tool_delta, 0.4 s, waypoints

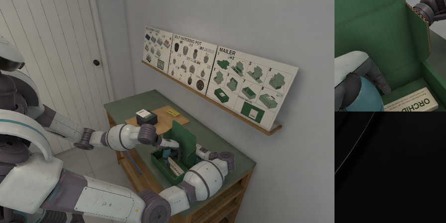R 100 820 757, -51 80 32, -50 -58 64, 23, tips 21 28 153, 22 88 154, 9 55 93. L 29 808 718, 13 98 -17, -81 0 -59, 34, tips 21 -21 154, 21 -95 155, 9 -55 93. Base. Camera 866, 0 55 84, 100 1 0

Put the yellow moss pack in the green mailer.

R500500500500500500499t501500500i500500500m500500499 L508517442500500500499t500500500i500501500m500500500 B500500500
